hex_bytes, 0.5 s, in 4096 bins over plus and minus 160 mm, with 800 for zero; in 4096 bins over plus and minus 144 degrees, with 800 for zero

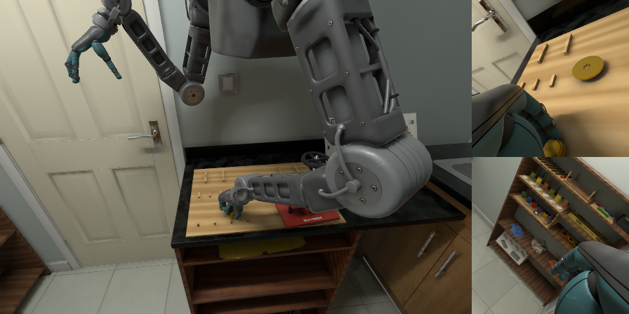R -426 124 694, 0 100 0, -94 0 -34, 96, tips 15 -12 123, 21 106 124, 4 106 125, -13 107 122. L -22 583 570, 0 100 0, 65 0 -76, 20, tips 15 -29 124, 24 -64 125, 6 -64 125, -10 -40 63. Base. Camera 1465, -1 51 86, 100 2 0

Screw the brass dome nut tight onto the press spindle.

8008008008008008000008008008008008008008008008008008008008007FF73D800800800F4E8037D37F47FF8227F68018237F08007F37CD800800800
